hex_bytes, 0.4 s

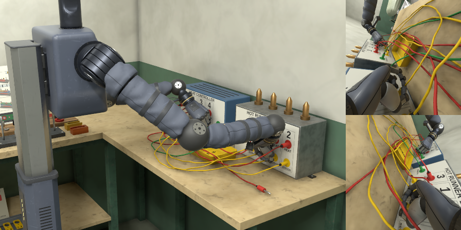R 341 651 1545, 38 90 20, -47 0 88, 0, tips 17 40 106, 19 52 107, 6 45 62, -10 43 55, -22 42 50. L 128 649 1882, 38 90 20, -45 -1 89, 0, tips 20 -39 106, 23 -51 108, 7 -44 70, -10 -41 62, -22 -40 56. Base. Camera 1542, 0 29 96, 100 0 0

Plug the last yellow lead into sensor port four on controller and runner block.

8847F67A98017F5809FFF8008008008008008008008008008008008008008008008867E97B0800800800FFE80C7E07E68178307D88008008008008007F180080080080D800805
